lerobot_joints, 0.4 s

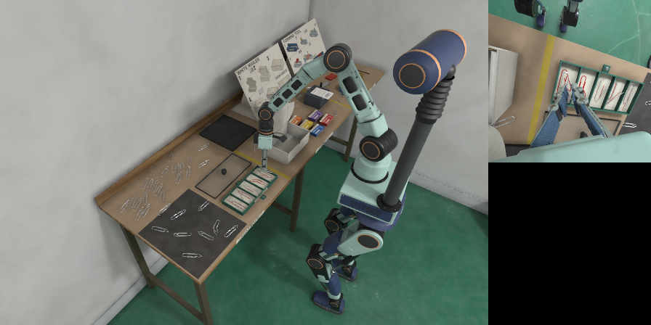R joints 17 35 29 111 -10 40 -9, 466 99 69, -6 17 -98, -41 90 18, 11. Torso joints 382. Base. Camera -38 1096 1186, 37 -61 -70, -86 -51 -2
{"j1.pos": 16.9, "j2.pos": 35.4, "j3.pos": 29.1, "j4.pos": 111.3, "j5.pos": -9.7, "j6.pos": 39.5, "j7.pos": -8.9, "grip.pos": 8, "t1.pos": 382.4, "forward.pos": 0.0, "left.pos": 0.0, "turn_left.pos": 0.0}

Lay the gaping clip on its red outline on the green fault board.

{"j1.pos": 16.5, "j2.pos": 37.5, "j3.pos": 29.0, "j4.pos": 111.6, "j5.pos": -12.3, "j6.pos": 37.5, "j7.pos": -6.3, "grip.pos": 0, "t1.pos": 382.9, "forward.pos": 0.0, "left.pos": 0.0, "turn_left.pos": 0.0}
